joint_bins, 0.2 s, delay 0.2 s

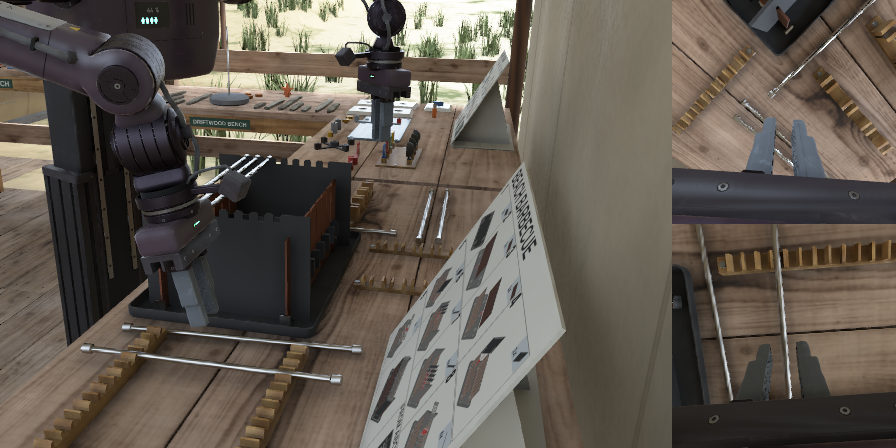R joints 83 64 -103 106 -58 -12 104, 482 -274 95, 21 10 -97, 41 -91 0, 22. L joints 127 63 -133 125 -73 8 -149, 383 278 202, 0 0 -100, -90 43 0, 14. Torso joints 784. Base. Camera 1006 -745 457, -54 77 -34, 81 58 2

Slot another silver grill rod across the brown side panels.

120 122 123 119 139 127 124 0 128 128 128 128 128 127 128 33 129 128 128 128
